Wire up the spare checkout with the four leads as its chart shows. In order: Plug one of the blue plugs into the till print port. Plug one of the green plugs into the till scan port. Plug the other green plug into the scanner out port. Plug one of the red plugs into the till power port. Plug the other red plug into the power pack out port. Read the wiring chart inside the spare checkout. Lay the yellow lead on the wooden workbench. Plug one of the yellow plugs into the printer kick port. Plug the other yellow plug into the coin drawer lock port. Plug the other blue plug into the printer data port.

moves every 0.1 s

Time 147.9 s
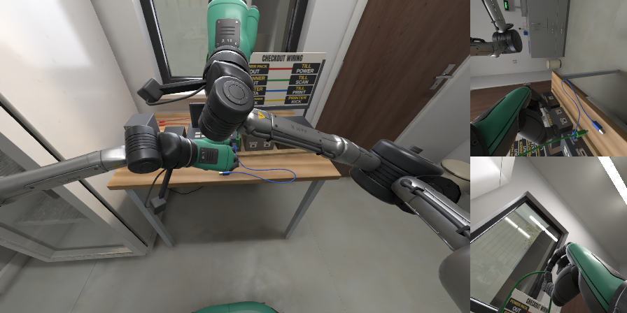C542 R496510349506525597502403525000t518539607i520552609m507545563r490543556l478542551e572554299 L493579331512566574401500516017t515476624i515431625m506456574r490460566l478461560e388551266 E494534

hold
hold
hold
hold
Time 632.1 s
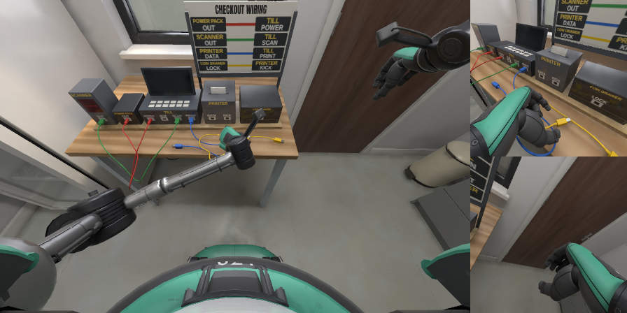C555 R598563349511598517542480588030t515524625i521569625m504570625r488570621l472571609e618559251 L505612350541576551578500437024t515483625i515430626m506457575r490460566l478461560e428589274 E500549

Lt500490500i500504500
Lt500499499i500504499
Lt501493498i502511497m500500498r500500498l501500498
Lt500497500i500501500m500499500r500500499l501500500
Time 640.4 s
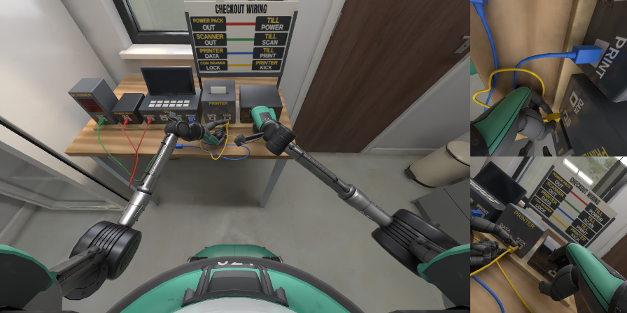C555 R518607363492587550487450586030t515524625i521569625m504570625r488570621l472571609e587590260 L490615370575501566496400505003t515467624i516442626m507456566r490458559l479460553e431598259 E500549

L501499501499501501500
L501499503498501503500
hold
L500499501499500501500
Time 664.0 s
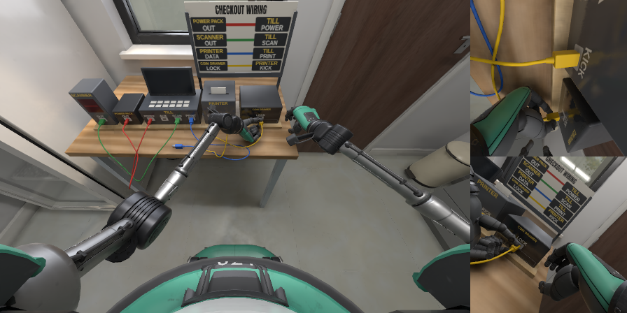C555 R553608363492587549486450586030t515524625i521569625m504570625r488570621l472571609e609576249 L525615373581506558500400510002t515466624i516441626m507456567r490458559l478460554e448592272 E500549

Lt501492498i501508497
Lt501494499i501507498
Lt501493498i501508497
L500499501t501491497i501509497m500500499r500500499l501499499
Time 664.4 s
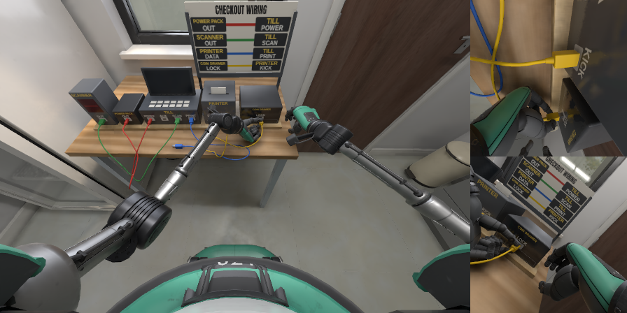C555 R553608363492587549486450586030t515524625i521569625m504570625r488570621l472571609e609576249 L526615373581506558500400510002t514465625i516441626m507456567r490458559l478460554e448592272 E500549

L499500502i502510497m500500498r500500498l500499498
L500500503t502490497i502511497m500500497r500499498
Lt502489497i502512496r500499498
L500499502m500499498l500499499
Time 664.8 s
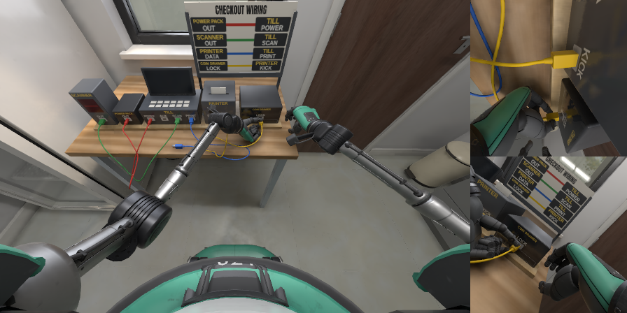C555 R553608363492587549486450586030t515524625i521569625m504570625r488570621l472571609e609576249 L526615373581506558500400510001t514465624i516441626m507456564r490457557l478459552e448591273 E500549

hold
hold
L500499503
L500499504
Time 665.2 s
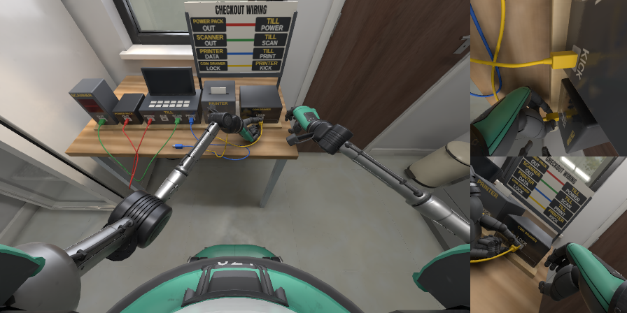C555 R553608363492587549486450586030t515524625i521569625m504570625r488570621l472571609e609576249 L525615373581506558500400510002t514465624i516441626m507455563r490457556l478458551e448591273 E500549

hold
hold
hold
hold
L500499502
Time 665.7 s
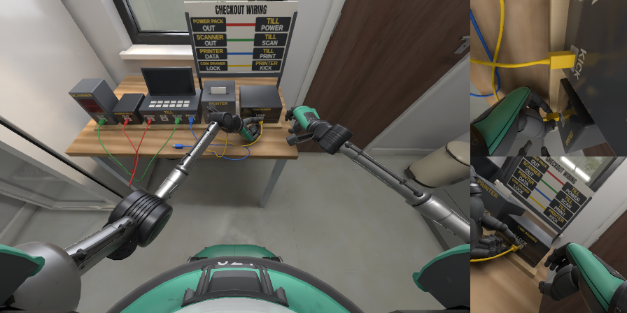C555 R553608363492587549486450586030t515524625i521569625m504570625r488570621l472571609e609576249 L525615374581506558500400510002t514465624i516441626m507455563r490457556l478458551e448591273 E500549

L500499503
hold
L500499503
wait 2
L500499504t503481493i503520492m500501501l501501501
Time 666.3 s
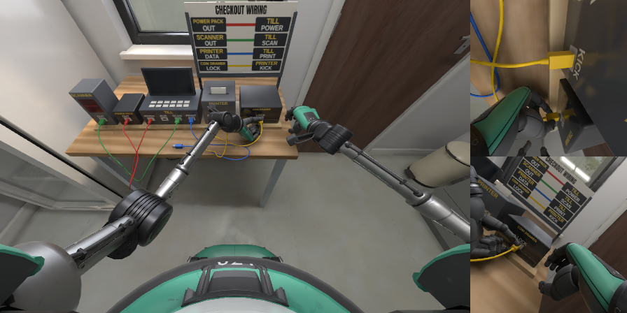C555 R553608363492587549486450586030t515524625i521569625m504570625r488570621l472571609e609576249 L525615374581506558500400510002t514464624i516441626m507455563r490457556l478458551e448591274 E500549

L500499505t505470487i506531485r500500501
Lt506465483i507535481
Lm500500499r500500499l500500499
L500499504501499501500
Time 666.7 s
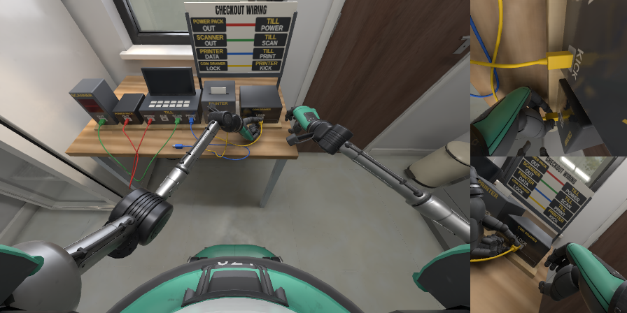C555 R553608363492587549486450586030t515524625i521569625m504570625r488570621l472571609e609576249 L525615375581506558500401510000t512463624i516441626m507455564r490457557l478459552e449591274 E500549

Lt507467483
Li507536480
hold
L500499504499500500500
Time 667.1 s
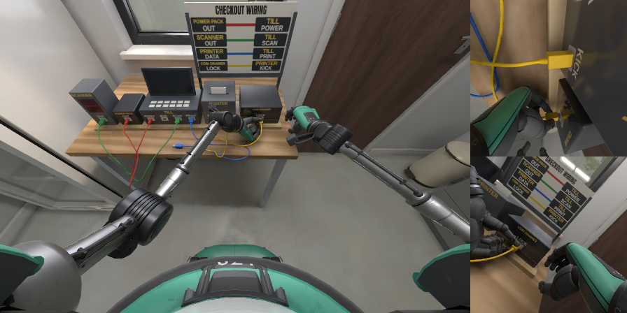C555 R553608363492587549486450586030t515524625i521569625m504570625r488570621l472571609e609576249 L525615375581506558501400510000t512462624i516441626m507455563r490457556l478459551e449591274 E500549

L501498505497500500500
L501498506497500500500
hold
hold
L501498507
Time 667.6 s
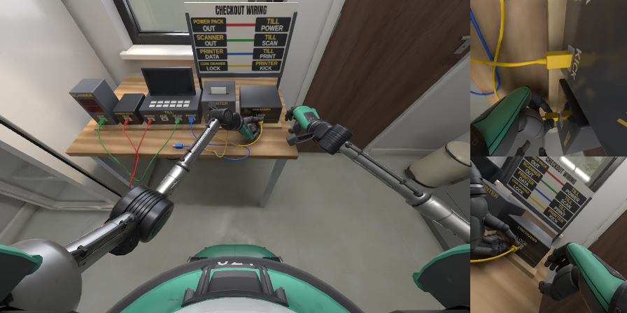C555 R553607363492587549486450586030t515524625i521569625m504570625r488570621l472571609e609576249 L525615375581508557501401513000t512462623i516440626m507455563r490457556l478459551e449590276 E500549

L501497508
hold
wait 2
L500497508
L500496508
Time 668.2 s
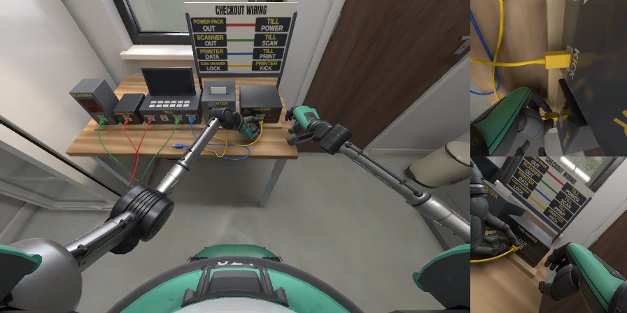C555 R553607363492587549486450586030t515524625i521569625m504570626r488570621l472571609e609576249 L525615376582509557501401514000t511461623i515440626m507455563r490457556l478459551e449589276 E500549

hold
hold
L501496508501499499500
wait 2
L500495508
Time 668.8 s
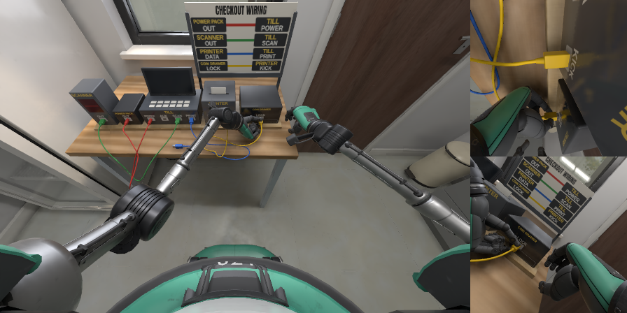C555 R553607363492587549486450586030t515524625i521569625m504570625r488570621l472571609e609576249 L525615376581509557500401514000t511460623i515439626m507455563r490457556l478459551e450589276 E500549

hold
L500495508
hold
hold
L500494508
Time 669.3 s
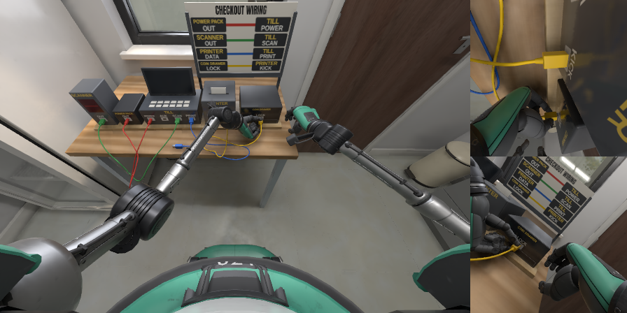C555 R553607363492587549486450586030t515524625i521569625m504570625r488570621l472571609e609576249 L525615376581509557501401515000t511460623i515439626m507455563r490457556l478459551e449589276 E500549

L500494509
L500494509
hold
hold
hold
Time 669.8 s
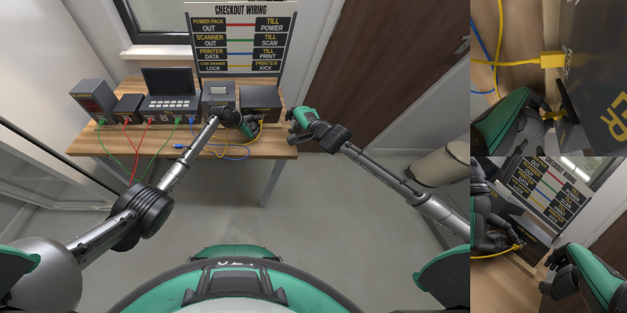C555 R553608363492587549486450586030t515524625i521569625m504570625r488570621l472571609e609576249 L525614377581509557501401515000t512460623i515439626m507455563r490457556l478459551e450588277 E500549

L500496503
L500497500
L500499497
L500499495
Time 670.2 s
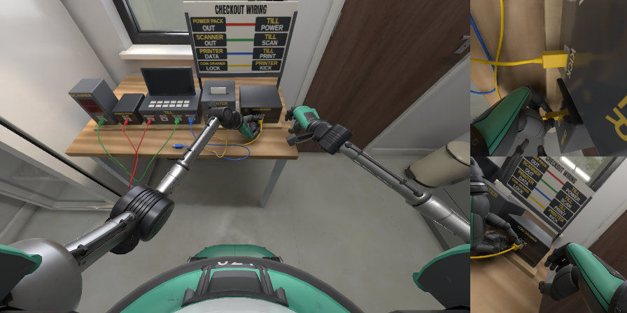C555 R553608363492587549486450586030t515524625i521569625m504570625r488570621l472571609e609576248 L525614375581508558500401514000t514461623i516439626m507455563r490457556l478459551e449589275 E500549

hold
R500499499 L499499497
hold
hold
L500499499
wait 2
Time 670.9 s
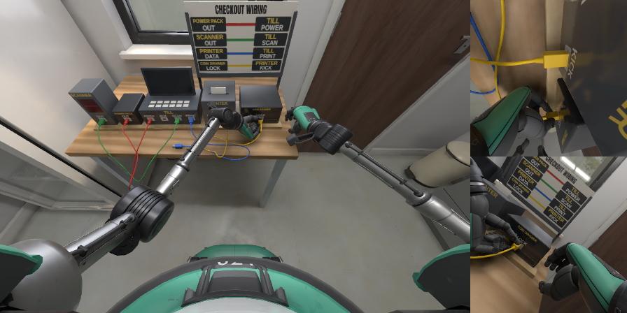C555 R553608363492587549486450586030t515524625i521569625m504570625r488570621l472571609e609576248 L525614375581508558500401513000t514461623i516439626m507455563r490457556l478459551e449590275 E500549

hold
Lt505470485i506536482
L499499497t503483493i504523490m500500502r500501503l501501503
L499499496t501502499i500504497m500501508r500501504
Lt499511501i495495499m500501506r500502508l501502507
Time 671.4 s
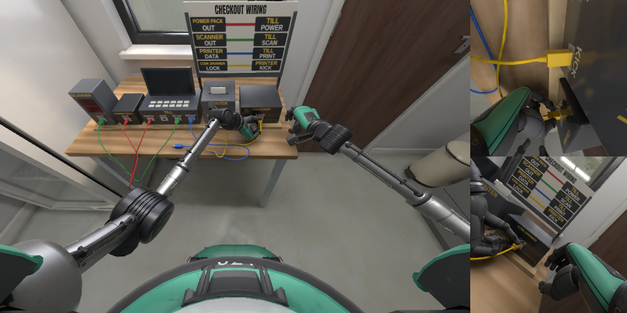C555 R553608363492587549486450586030t515524625i521569625m504570625r488570621l472571609e609576248 L525614375581508558500401513001t516464623i522439626m507456568r490458559l479460554e449590275 E500549

Lt498512501i489493499m500500506r500501504
Lt499510501i495494500m499500505
L499500499t500504501m500501504r500500502l500500502
Li499500500m500500502
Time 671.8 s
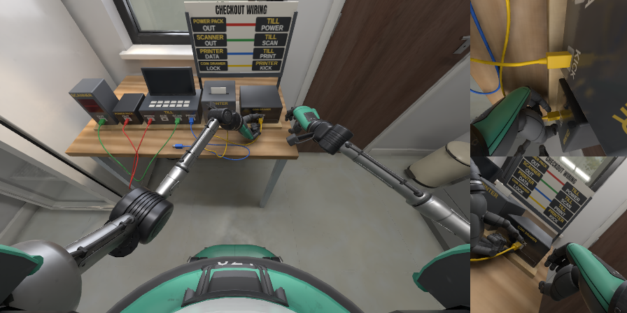C555 R553608363492587549486450586030t515524625i521569625m504570625r488570621l472571609e609576248 L525614375581508558500401513014t515474625i515432625m506457574r490459564l479461559e449590275 E500549

Lt500499500i500501500m500500501r500500502
Lr500500502
L498499498
L495498495
L488494488
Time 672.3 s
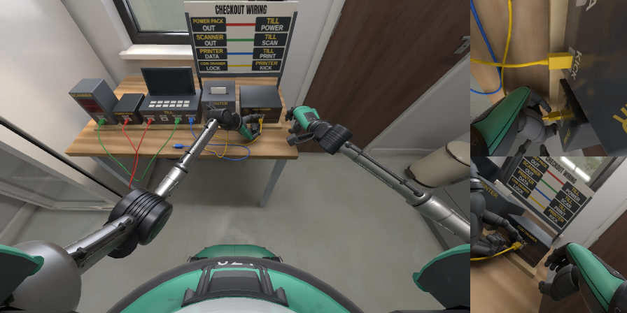C555 R553608363492587549486450586030t515524625i521569625m504570625r488570621l472571609e609576248 L524614374581508558500401513013t515473624i515433625m506457574r490459566l479461559e448591274 E500549

L478488477
L471480467
L472472460
L477470462502502501500
